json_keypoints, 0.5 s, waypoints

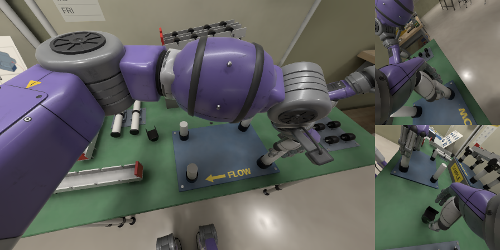R 387 -485 934, 0 0 -100, 42 91 0, 55, tips 15 12 125, 24 81 125, 6 82 126, -10 40 66. L 266 -293 959, 0 4 -100, 0 100 4, 20, tips 15 -27 124, 24 -59 126, 7 -63 125, -10 -43 55. Base. Head -11 52. Camera 168 -15 1278, 60 -12 -79, -20 -98 0
{"right": {"points": [387.2, -484.7, 1053.7, 371.4, -518.4, 933.7, 402.9, -450.8, 933.7], "thumb": [14.7, 12.1, 124.5], "index": [23.5, 81.4, 125.4], "middle": [6.0, 81.9, 125.8], "ring": [-9.9, 40.3, 66.1]}, "left": {"points": [266.0, -297.7, 1079.3, 266.3, -272.7, 960.3, 266.2, -312.3, 958.6], "thumb": [15.4, -26.7, 124.2], "index": [24.0, -59.4, 125.8], "middle": [6.6, -63.4, 125.2], "ring": [-10.0, -42.8, 55.5]}, "base": [0.0, 0.0, 0.000], "head": [-0.199, 0.913]}

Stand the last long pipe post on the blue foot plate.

{"right": {"points": [387.3, -484.6, 1053.6, 371.5, -518.2, 933.6, 402.8, -451.0, 933.6], "thumb": [14.8, 12.5, 124.5], "index": [23.5, 80.8, 125.4], "middle": [6.0, 81.2, 125.8], "ring": [-9.9, 40.3, 66.2]}, "left": {"points": [265.8, -297.8, 1074.1, 266.1, -280.0, 954.7, 266.1, -305.4, 953.6], "thumb": [15.4, -31.2, 123.2], "index": [23.5, -57.3, 125.7], "middle": [6.6, -60.8, 124.6], "ring": [-9.9, -42.8, 55.4]}, "head": [-0.201, 0.913]}
